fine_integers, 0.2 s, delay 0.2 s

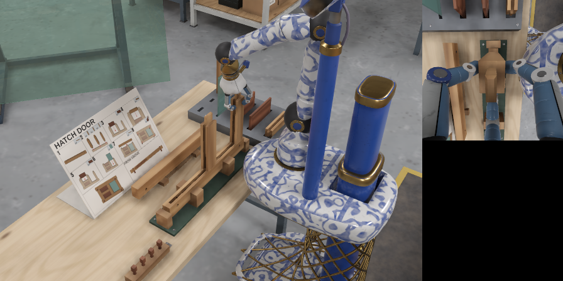R 335 -17 225, 0 -32 -95, -84 51 -17, 31, tips 0 -25 146, 21 12 146, -19 10 146. Base. Camera -423 1317 1286, 42 -65 -63, -84 -54 0
33493,-1677,22512,14157,-25972,4226,3105,0,-2517,14623,2107,1152,14579,-1864,1050,14551,0,0,0

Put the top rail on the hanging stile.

33473,-1683,22468,14166,-25981,4232,3348,0,-2707,14648,2248,1187,14593,-2017,1155,14553,-1,0,0
